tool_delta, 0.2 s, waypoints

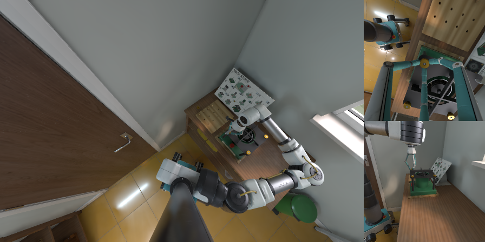R 353 935 281, 0 100 0, 88 0 47, 20, tips 0 -19 198, 18 9 199, -10 5 197. Base. Camera 1137, 0 93 37, 100 1 0

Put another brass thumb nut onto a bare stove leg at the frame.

R500496500500500578485t501515496i481483492m508494497 B500500500
